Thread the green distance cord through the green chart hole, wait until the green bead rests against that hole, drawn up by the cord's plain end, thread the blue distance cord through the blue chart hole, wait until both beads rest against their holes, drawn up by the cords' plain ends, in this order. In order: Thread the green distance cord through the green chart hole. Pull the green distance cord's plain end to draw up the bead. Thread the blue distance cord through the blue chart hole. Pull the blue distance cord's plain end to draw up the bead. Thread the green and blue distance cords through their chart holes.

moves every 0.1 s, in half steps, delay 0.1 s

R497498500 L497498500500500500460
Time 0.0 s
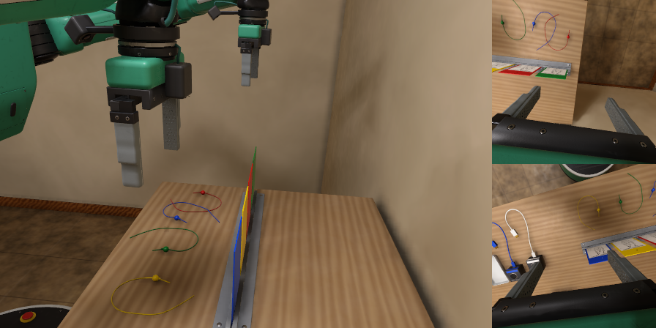C522 R474543358500600500516500599110e406502295 L504537482500600500517500599110e444496552

L481514485500494500460
L455536460500482500460
L440550445500476500460
L435554440500474500460
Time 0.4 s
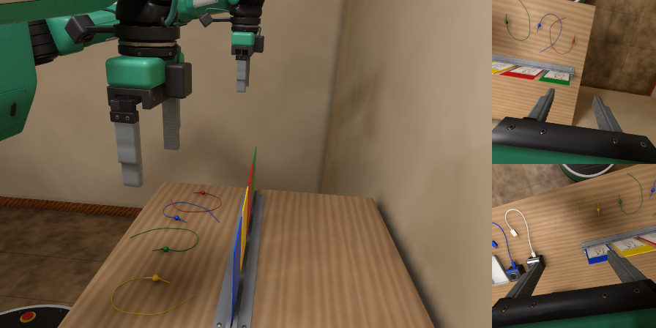C522 R474543358500600500516500599110e406502295 L497544475500600500506500600044e445499551

L435554440500474500500e514510483
L434554442500474500500e517508477
L435552440499476501500e518510476
L437554442499476501500
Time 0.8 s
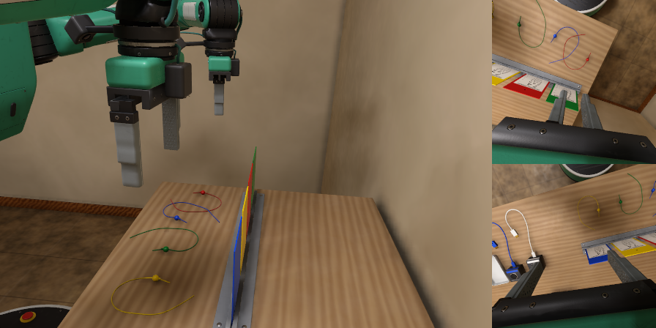C522 R474543358500600500516500599110e406502295 L483557462500600500486500599024e448500547

L437554442500474500500
L435554443500474500500
L434554442497474500500
L437554442497474500500
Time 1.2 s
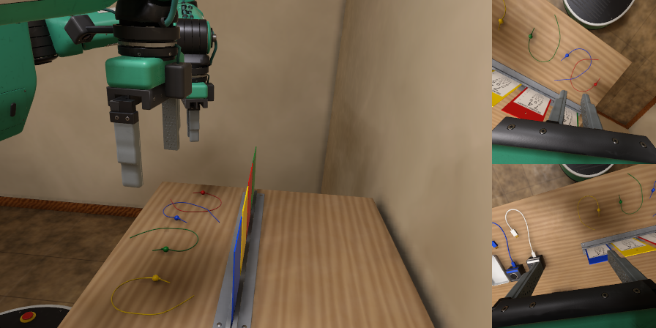C522 R474543358500600500516500599110e406502295 L470569449500600500467500594024e453504539

L437554442500474500500
L437554442500474500500e527518440
L435554443500476500500e526520436
L437554445499476501500e523524433
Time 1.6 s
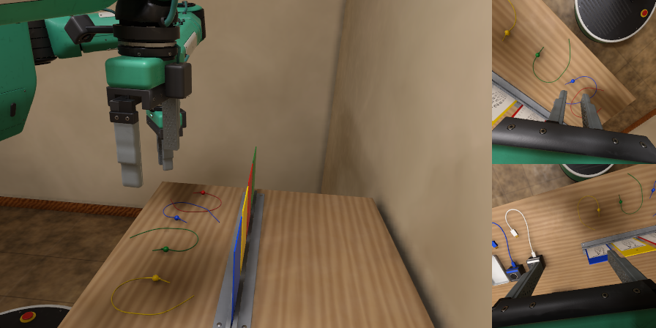C522 R474543358500600500516500599110e406502295 L457581436500600501450499586024e459508526

L445560453499478501500e520536442
L461564465499484499500e515542453
L476572479499492499500
L487580493
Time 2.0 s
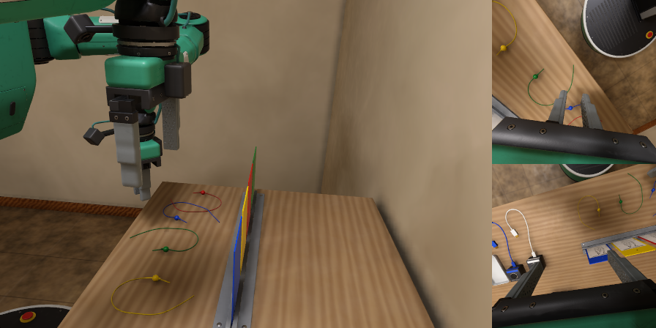C522 R474543358500600500516500599110e406502295 L448596427500600501440500580024e463517515

L497560500
L499526501
L499504501
hold
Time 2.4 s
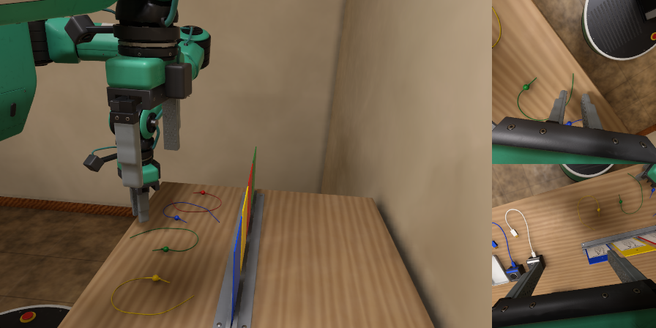C522 R474543358500600500516500599110e406502295 L448604427500600500440500580024e463522514

hold
hold
L499496501500498500500
L497496503
hold
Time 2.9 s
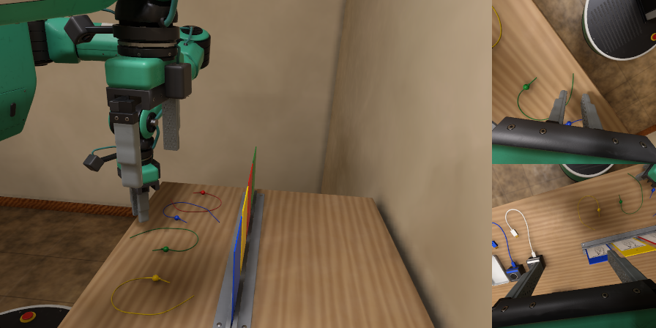C522 R474543358500600500516500599110e406502295 L448604427500600500439500579024e463522514

hold
L500502503500500500491
L506522503
L511540503
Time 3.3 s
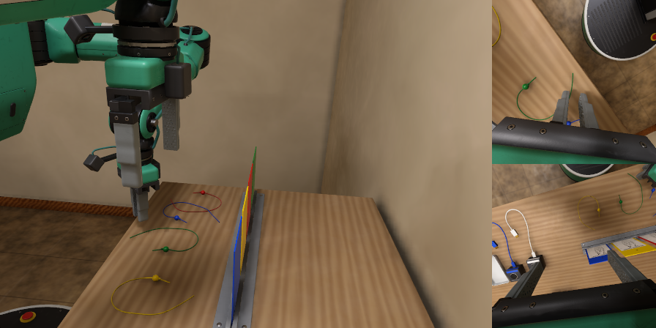C522 R474543358500600500516500599110e406502295 L448606428500600500439500579015e463523515

L510540504e500518497
L504528504
L500518503
L499514501
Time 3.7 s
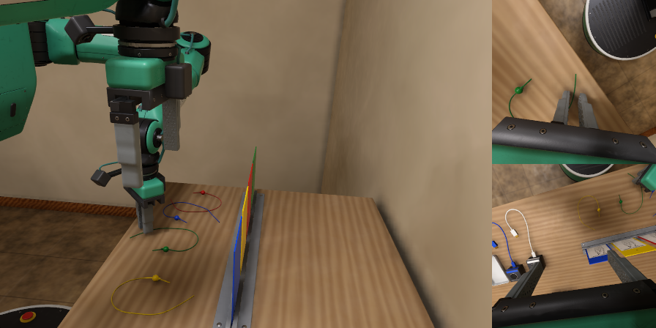C522 R474543358500600500516500599110e406502295 L450613428500600500439500579015e463527514

hold
L499502501
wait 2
L499500501
L499498501500500500497
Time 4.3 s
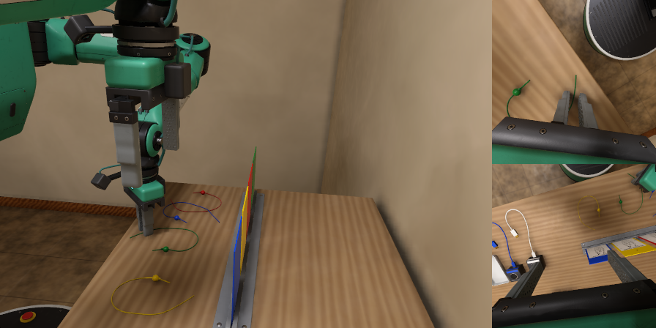C522 R474543358500600500516500599110e406502295 L450614428500600500439500579015e463527514

hold
L499498501500500500497
hold
L499498501500500500497
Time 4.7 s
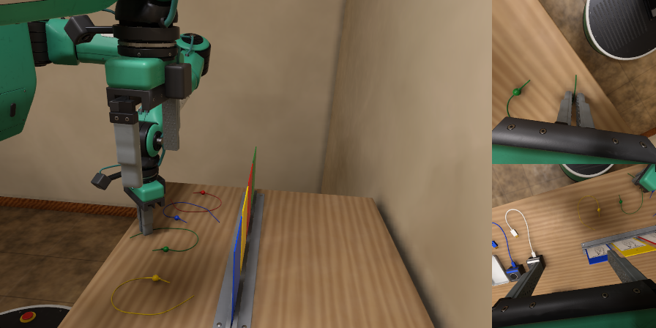C522 R474543358500600500516500599110e406502295 L450614428500600500439500579008e463527514

hold
hold
hold
L499460501
L499422501500502500500
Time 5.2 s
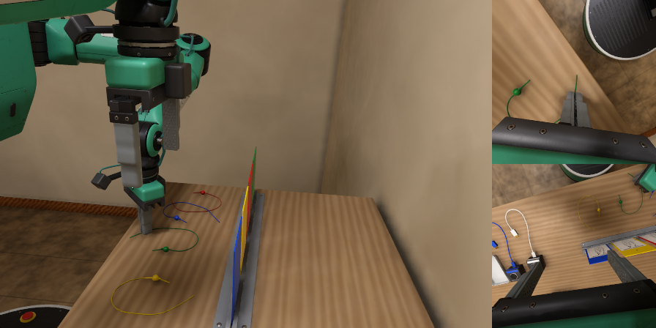C522 R474543358500600500516500599110e406502295 L450611428500600500439500579001e463525514

L499408501500508500500e500448514
L500414503500518500500e497446509
L504420504500536500500e496450510
L507424507500554500500e495458517
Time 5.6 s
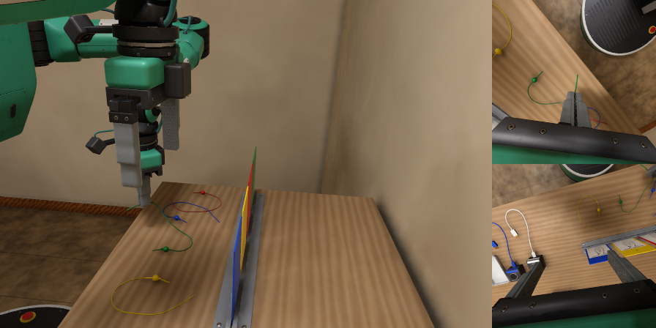C522 R474543358500600500516500599110e406503296 L450592428500600500452500588001e462514517

L507424507500566500500e495460517
L504428510500570500500e493464516
L507428510500572500500e492468517
L509430508500572500500e492470514
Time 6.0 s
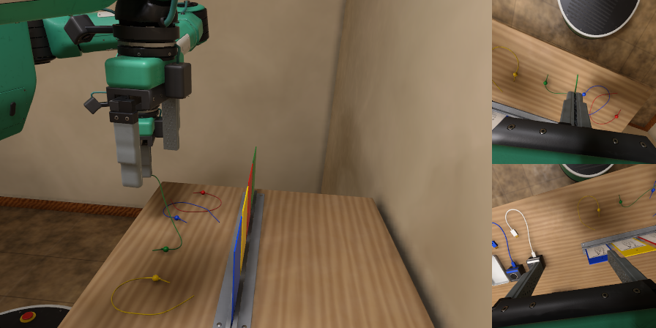C522 R474543358500600500516500599110e406502295 L452576430500600500501500600001e460505521

L510432510500572500500e492474514
L512434511500574500500e492478514
L514442517500574500500e490482519
L522450521500572500500
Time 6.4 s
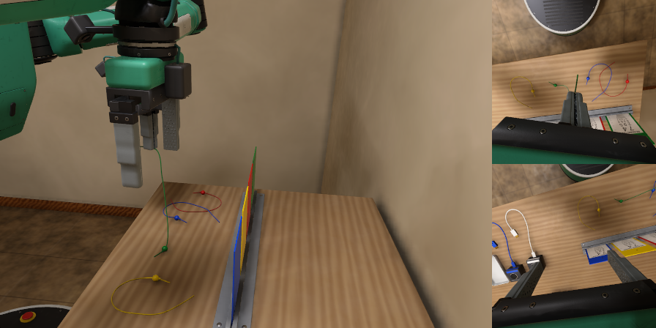C522 R474543358500600500516500599110e406502295 L455562432500600500554500584001e458500525

L526458525500572500500
L530468529501574499500
L535476533501574499500
L542484537500572500500
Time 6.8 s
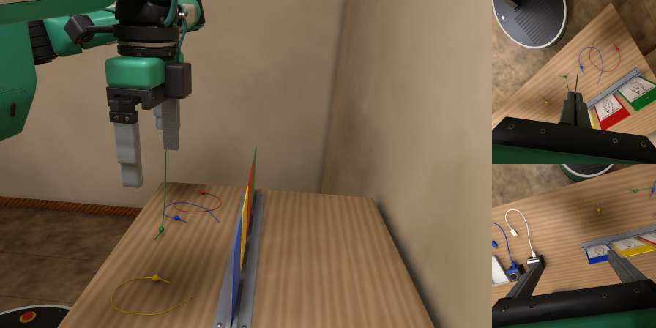C522 R474543358500600500516500599110e406502295 L462555438500600500590500544001e456500531

L546492542500572500500e489510531
L550500546500574500500
L550502549501574499500
L550504549501572499500
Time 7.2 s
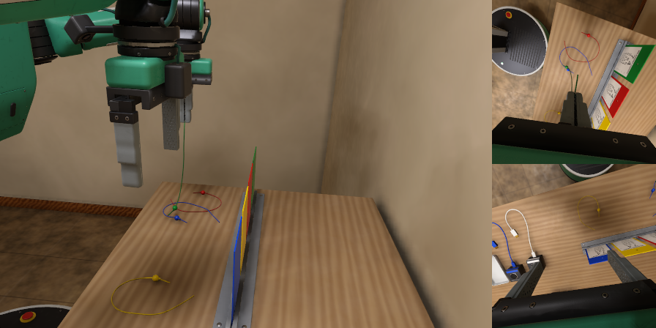C522 R474543358500600500516500599110e406502295 L473554448499600500599501490001e453504539

L552504547499572499500
L552504547499574499500e489516526
L552506547501574499500e490510521
L549510544501574499500e493514516
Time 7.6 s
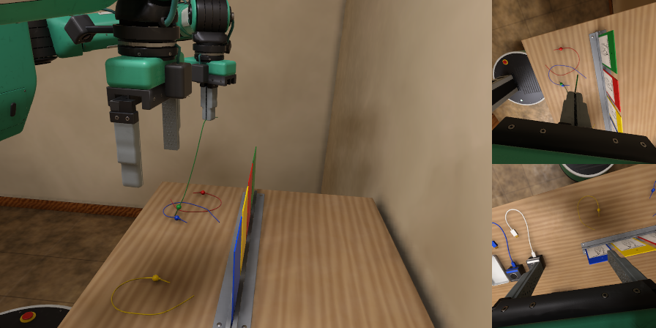C522 R474543358500600500516500599110e406502295 L485555458500600500579500439001e451507545

L542520537500574500500e496516510
L534530528500572500500
L524542518499572499500
L516554510499572499500
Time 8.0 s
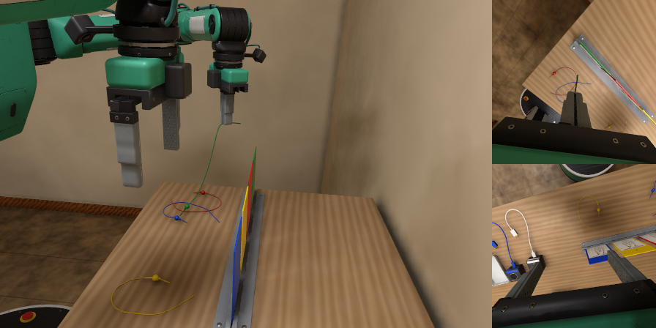C522 R474543358500600500516500599110e406502295 L493562465499600500536500407001e450512547

L510564504500570497500
L506568500500564497500e504530496
L504568499500540500500e507528490
L504562499500516500500e504528493
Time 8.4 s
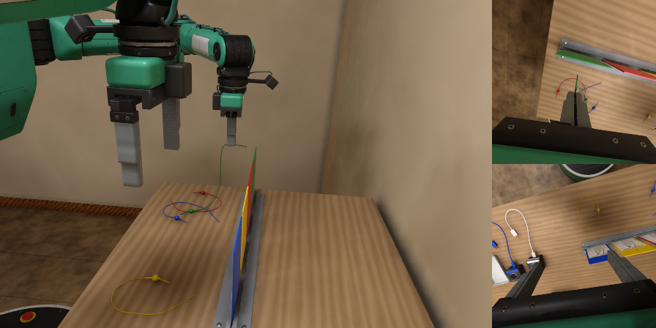C522 R474543358500600500516500599110e406502295 L495577465500600500493500400001e451518547

L503536500e504516493
L500510500
hold
hold
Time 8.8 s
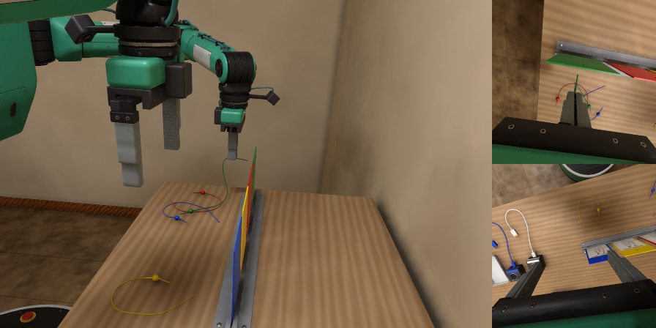C522 R474543358500600500516500599110e406502295 L495582465500600500491500400001e451520546

hold
hold
L504496499
L510494496
L513494493
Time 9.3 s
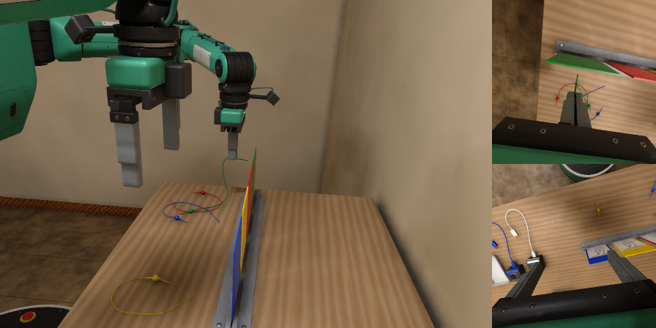C522 R474543358500600500516500599110e406502295 L496582465500600500491500400001e451520545

L514494494
L511496497
L510498498
L511500500
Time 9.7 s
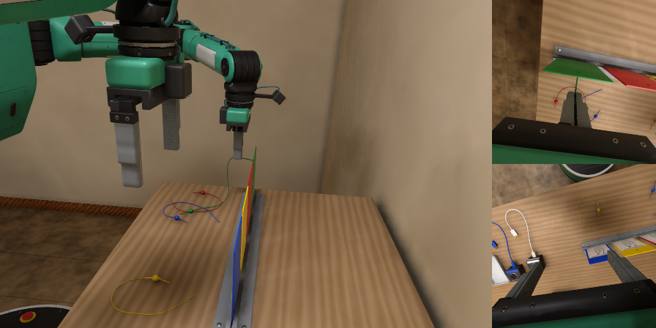C522 R474543358500600500516500599110e406502295 L499581463500600500491500400001e452520543

L514502500
L516504498
L518504498
L518504498
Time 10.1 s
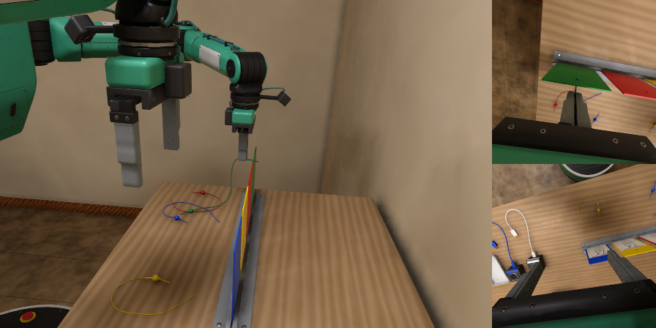C522 R474543358500600500516500599110e406502295 L503582463500600500491500400001e453521541

L517502500
L508500500
hold
hold
